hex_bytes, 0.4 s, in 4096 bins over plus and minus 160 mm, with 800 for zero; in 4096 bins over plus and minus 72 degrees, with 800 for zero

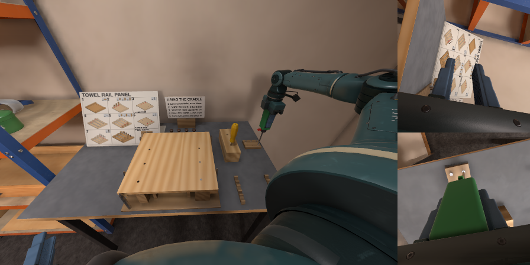R 333 370 555, 0 100 -1, 6 -1 -100, 42. L -394 431 98, -51 2 86, -2 -100 1, 26. Base. Head -32 38. Camera 541, 0 62 79, 100 0 0

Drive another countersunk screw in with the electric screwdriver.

7FF8056C67FC800804B5C800800800800800800C39800800800800800
